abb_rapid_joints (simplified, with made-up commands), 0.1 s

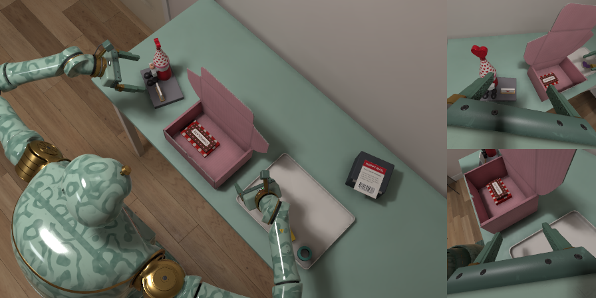R joints 89 70 -84 118 -93 49 -40, 510 -196 106, 31 65 -69, 91 -41 2, 84. L joints 45 87 -20 130 -105 54 -7, 507 290 235, 67 -47 -58, -58 -81 -1, 110. Torso joints 230. Base. Camera 122 -410 1439, 29 25 -93, 67 -75 1
T_ROB_R: MoveAbsJ [88.7,69.9,-84.4,117.7,-92.7,48.7,-39.6], v10, fine, tool0;
T_ROB_R: g_MoveTo 83.6;
T_ROB_L: MoveAbsJ [44.9,87.1,-20.4,129.6,-105.4,53.8,-6.7], v10, fine, tool0;
T_ROB_L: g_MoveTo 110.0;
Set_torso [230.1];
Set_base [0.0,0.0,0.0];

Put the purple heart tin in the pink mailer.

T_ROB_R: MoveAbsJ [83.4,78.3,-82.9,117.5,-84.5,43.1,-47.4], v400, fine, tool0;
T_ROB_L: MoveAbsJ [44.8,86.9,-20.5,129.5,-105.7,53.9,-6.7], v10, fine, tool0;
Set_base [-0.1,-0.1,0.0];
